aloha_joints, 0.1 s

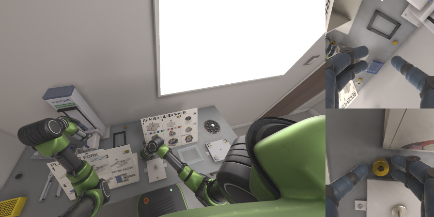R joints -29 -10 107 34 -76 110, 375 0 823, 10 0 -99, 8 -100 1, 33, tips 0 -25 145, 12 25 147, -12 24 147. L joints 14 15 138 7 -106 -163, 503 274 1148, 18 -22 -96, 93 36 9, 32, tips 0 25 146, 12 -24 147, -12 -24 147. Torso joints 677. Base. Camera 106 -24 1678, 61 -21 -77, -32 -95 0
[0.236, 0.267, 2.409, 0.115, -1.847, -2.843, 0.25, 0.000, 0.025, 0.146, 0.012, -0.024, 0.147, -0.012, -0.024, 0.147, -0.500, -0.179, 1.870, 0.598, -1.332, 1.917, 0.26, 0.000, -0.025, 0.145, 0.012, 0.025, 0.147, -0.012, 0.024, 0.147, 0.677, 0.000, 0.000, 0.000]

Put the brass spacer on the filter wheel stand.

[0.236, 0.267, 2.409, 0.115, -1.846, -2.843, 0.25, 0.000, 0.025, 0.146, 0.012, -0.024, 0.147, -0.012, -0.024, 0.147, -0.499, -0.180, 1.859, 0.600, -1.322, 1.909, 0.26, 0.000, -0.025, 0.145, 0.012, 0.024, 0.147, -0.012, 0.024, 0.147, 0.677, 0.000, 0.000, 0.000]
